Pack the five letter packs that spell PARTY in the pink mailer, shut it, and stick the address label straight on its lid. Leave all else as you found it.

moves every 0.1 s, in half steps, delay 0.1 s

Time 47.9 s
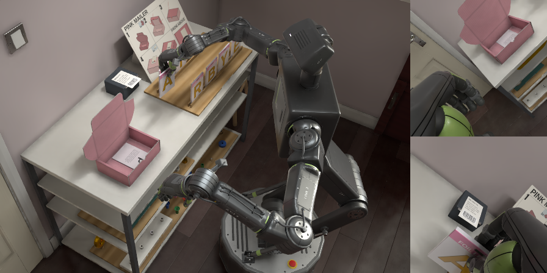C548 R467810607488599506414487549003t515536624i520554626m504553625r488552622l473551609e538782651 L489790443500600500576500435039t515480624i521426625m504426626r488425622l473423609e569775406

R478508393510500516500
R475508396510500516500
R470508399508500515500e441508413
R465510403506500514500e448502411
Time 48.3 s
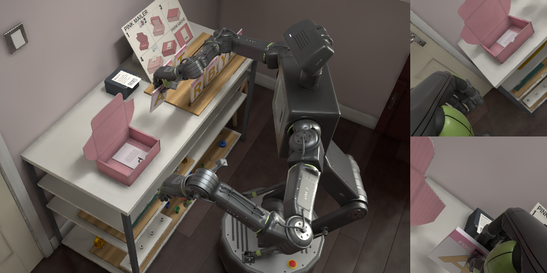C548 R461812584477596513416473547003t515536624i520554626m504553625r488552622l473551609e523786632 L489790443500600500576500435039t515480624i521426625m504426626r488425622l473423609e569775406

R460510404506500514500e453502406
R456512405507500512500
R451512408507500512500
R448512411505498512500
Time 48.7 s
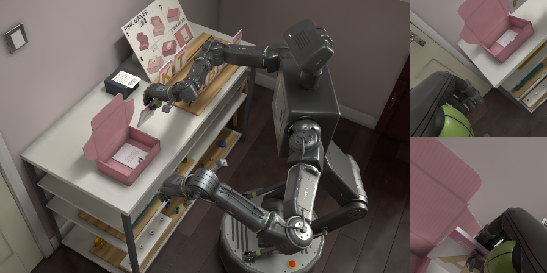C548 R451815563468593518419463546003t515536624i520554626m504553625r488552622l473551609e515787611 L489790443500600500576500435039t515480624i521426625m504426626r488425622l473423609e569775406

R445512412505498512500
R445514412505500512500e490494390
R450512418505500510500
R471504451
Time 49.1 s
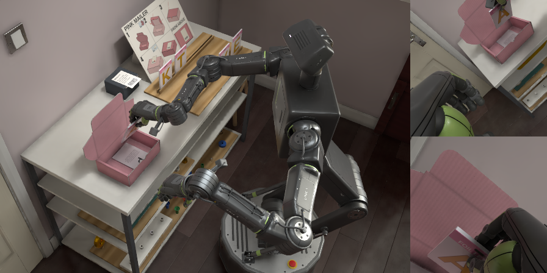C548 R439818543461589522422455544003t515536624i520554626m504553625r488552622l473551609e513786587 L489790443500600500576500435039t515480624i521426625m504426626r488425622l473423609e569775406

R491500487
hold
Rr499500500
R501498502499500502500
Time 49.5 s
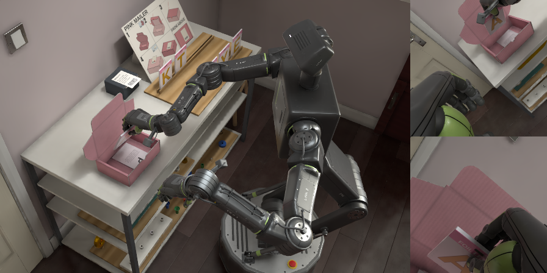C548 R437819539459589523423453543003t515536624i520554626m504553625r488552622l473551609e513786585 L489790443500600500576500435039t515480624i521426625m504426626r488425622l473423609e569775406

R502498501
R499514502501496502500
R494538506505492506500
R489556507506490508500
